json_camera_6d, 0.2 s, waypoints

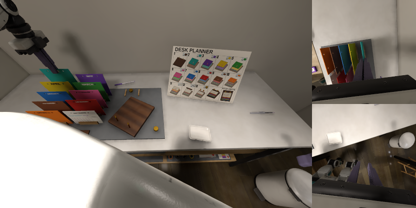R 406 155 275, 0 62 78, 91 32 -25, 30. L -534 -177 569, -2 61 79, -2 -79 61, 2. Base. Head 24 52. Camera 1343, 0 -62 -78
{"right": {"position": [0.406, 0.155, 0.275], "rotation": [0.408, -0.716, 0.566, 0.913, 0.319, -0.254], "gripper": 0.030}, "left": {"position": [-0.534, -0.177, 0.569], "rotation": [-1.000, 0.003, -0.024, -0.017, -0.791, 0.612], "gripper": 0.002}, "base": [0.000, 0.000, 0.000], "head": [0.420, 0.900]}

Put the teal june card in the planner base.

{"right": {"position": [0.406, 0.155, 0.275], "rotation": [0.406, -0.715, 0.569, 0.914, 0.316, -0.255], "gripper": 0.030}, "left": {"position": [-0.534, -0.198, 0.560], "rotation": [-0.996, -0.065, -0.068, 0.017, -0.834, 0.552], "gripper": 0.000}, "base": [0.000, 0.000, 0.000], "head": [0.418, 0.890]}
